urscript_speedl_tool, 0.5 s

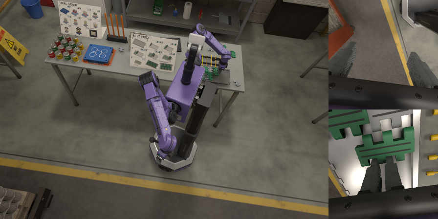R 615 1459 1281, 1 100 0, 13 0 99, 13. L 83 1169 375, 0 100 0, 64 0 77, 94. Base. Camera 1525, 6 86 50, 100 -7 0

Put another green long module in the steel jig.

speedl(in_tool([0.021, 0.001, 0.006, 0.00, 0.00, 0.00]), a=5) # right
rq_move(255) # right
speedl(in_tool([0.000, 0.000, 0.000, 0.00, 0.00, 0.00]), a=5) # left
rq_move(0) # left
set_base([0.000, 0.000, 0.000])
